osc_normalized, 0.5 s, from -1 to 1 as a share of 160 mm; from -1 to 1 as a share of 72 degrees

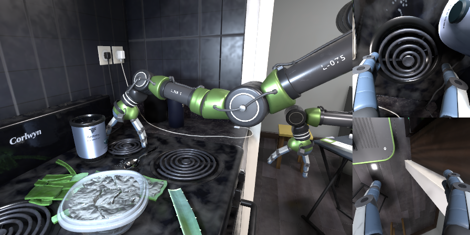R 227 -218 761, 29 1 -96, 96 2 29, 126, tips 0 -75 146, 12 74 147, -12 74 147. L 811 123 944, 13 3 -99, 94 32 13, 126, tips 0 75 145, 12 -74 147, -12 -74 146. Camera 347 693 1254, 39 -87 -31, -92 -40 -3

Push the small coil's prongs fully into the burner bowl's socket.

[0.003, 0.000, -0.001, 0.000, 0.000, 0.000, -1.00, 0.000, 0.000, 0.000, 0.000, 0.000, 0.000, 0.000, 0.000, 0.000, -0.024, -0.048, 0.045, 0.000, 0.000, 0.000, -1.00, 0.000, 0.000, 0.000, 0.000, -0.010, -0.010, 0.000, -0.014, 0.000]
